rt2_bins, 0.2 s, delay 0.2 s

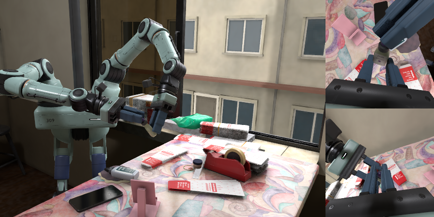R 525 263 223, 40 90 -18, 84 -44 -31, 13. L 521 313 178, 36 -36 -86, -92 -29 -26, 31. Camera 1455 184 485, -96 16 -24, 16 99 2

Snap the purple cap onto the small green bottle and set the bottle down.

0 128 128 128 128 128 128 255 128 125 131 128 128 128 187
